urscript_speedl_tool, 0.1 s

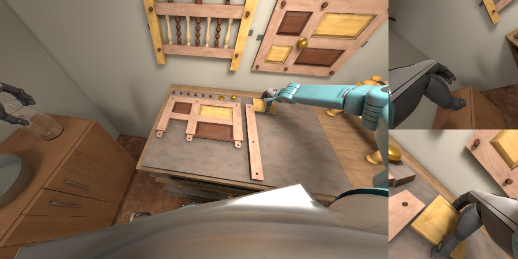R 409 535 556, 2 99 12, 15 -12 98, 96, tips 18 -23 117, 22 88 126, 4 88 127. L -497 281 262, -6 98 20, 29 21 -93, 54, tips 15 -12 125, 21 -81 126, 4 -82 125. Base. Head -11 55. Camera 568, 0 82 57, 100 0 0

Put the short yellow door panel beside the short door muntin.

speedl(in_tool([0.016, 0.013, -0.137, 0.00, 0.00, 0.00]), a=5) # right
rq_move(40) # right
set_thumb([0.000, 0.000, 0.000]) # right
set_index([0.000, 0.000, 0.000]) # right
set_middle([0.000, 0.000, 0.000]) # right
speedl(in_tool([0.000, 0.000, 0.000, 0.00, 0.00, 0.00]), a=5) # left
rq_move(111) # left
set_thumb([0.000, 0.000, 0.000]) # left
set_index([0.000, 0.000, 0.000]) # left
set_middle([0.000, 0.000, 0.000]) # left
set_base([0.000, 0.000, 0.00])
set_head([0.00, 0.00])
